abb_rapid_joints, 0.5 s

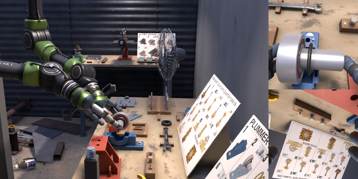R joints -10 -28 108 -63 -36 -59, 449 -201 989, 67 22 -71, -49 85 -21, 102, tips 0 -60 145, 12 59 147, -12 59 147. L joints -38 -10 88 19 -29 100, 460 -20 921, 64 6 -76, 1 -100 -8, 76, tips 0 47 145, 12 -46 146, -12 -47 146. Torso joints 839. Base. Camera 594 -1108 1350, -6 96 -27, 100 7 0
T_ROB_R: MoveAbsJ [-10.0,-28.2,107.7,-62.8,-35.5,-59.1], vmax, fine, tool0;
T_ROB_R: g_MoveTo 101.7;
T_ROB_R: Set_thumb [0.0,-60.1,145.4];
T_ROB_R: Set_index [11.5,58.7,147.0];
T_ROB_R: Set_middle [-11.5,58.7,147.0];
T_ROB_L: MoveAbsJ [-38.3,-10.1,88.1,18.6,-29.0,100.2], vmax, fine, tool0;
T_ROB_L: g_MoveTo 76.3;
T_ROB_L: Set_thumb [0.0,47.3,144.8];
T_ROB_L: Set_index [11.5,-45.6,146.2];
T_ROB_L: Set_middle [-11.5,-46.7,146.3];
Set_torso [839.1];
Set_base [0.0,0.0,0.0];

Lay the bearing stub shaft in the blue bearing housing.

T_ROB_R: MoveAbsJ [-10.0,-28.2,107.7,-62.9,-35.5,-58.9], vmax, fine, tool0;
T_ROB_R: g_MoveTo 102.0;
T_ROB_R: Set_thumb [0.0,-60.0,145.7];
T_ROB_R: Set_index [11.5,59.1,146.9];
T_ROB_R: Set_middle [-11.5,59.1,146.9];
T_ROB_L: MoveAbsJ [-40.1,-9.5,86.8,16.8,-27.9,102.6], vmax, fine, tool0;
T_ROB_L: g_MoveTo 61.9;
T_ROB_L: Set_thumb [0.0,9.3,136.4];
T_ROB_L: Set_index [11.5,-15.6,141.2];
T_ROB_L: Set_middle [-11.5,-14.6,141.3];
Set_base [-0.1,0.0,0.0];
